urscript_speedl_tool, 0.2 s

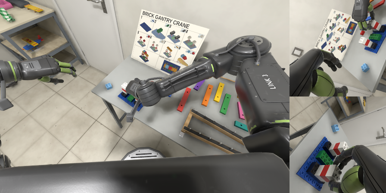R -30 474 315, 25 91 34, -80 0 60, 33, tips 15 23 124, 24 71 125, 6 71 125, -10 43 56, -22 42 50. L -325 350 320, 7 88 46, -86 29 -43, 44, tips 15 -17 124, 24 -76 125, 6 -77 125, -10 -40 66, -21 -39 59. Base. Head -3 57. Camera 1357, 0 84 54, 100 0 0

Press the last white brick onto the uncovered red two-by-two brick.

speedl(in_tool([0.000, 0.000, 0.000, 0.00, 0.00, 0.00]), a=5) # right
rq_move(142) # right
set_thumb([0.000, -0.011, 0.000]) # right
set_index([0.000, 0.009, 0.000]) # right
set_middle([0.000, 0.009, 0.000]) # right
set_ring([0.002, 0.000, 0.020]) # right
set_little([0.000, -0.011, 0.023]) # right
speedl(in_tool([0.000, 0.000, 0.000, 0.00, 0.00, 0.00]), a=5) # left
rq_move(137) # left
set_thumb([0.000, 0.000, 0.000]) # left
set_index([0.000, 0.000, 0.000]) # left
set_middle([0.000, 0.000, 0.000]) # left
set_ring([0.000, 0.000, 0.000]) # left
set_little([0.000, 0.000, 0.000]) # left
set_base([0.000, 0.000, 0.00])
set_head([0.00, 0.00])
